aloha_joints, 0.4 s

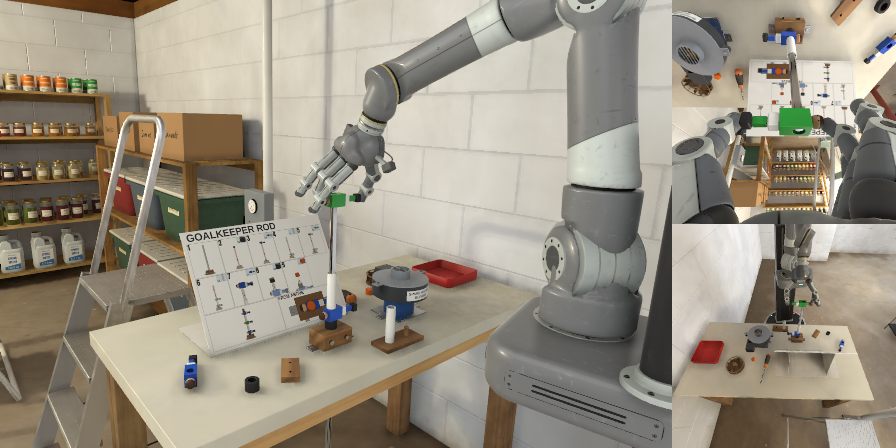R joints 49 -1 43 113 -14 46 -93, 603 -59 369, 47 -8 -88, 22 97 3, 106, tips 0 -68 176, 30 95 176, 0 62 178, -30 95 176. Torso joints 712. Base. Camera -67 818 546, 60 -77 -22, -78 -62 2
[0.852, -0.009, 0.757, 1.965, -0.251, 0.806, -1.618, 0.70, 0.000, -0.068, 0.176, 0.030, 0.095, 0.176, 0.000, 0.062, 0.178, -0.030, 0.095, 0.176, 0.712, 0.000, 0.000, 0.000]

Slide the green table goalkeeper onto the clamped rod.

[0.795, 0.071, 0.731, 2.159, -0.369, 0.442, -1.319, 0.60, 0.000, -0.041, 0.176, 0.030, 0.096, 0.175, 0.000, 0.022, 0.173, -0.030, 0.095, 0.176, 0.712, 0.000, 0.000, 0.000]
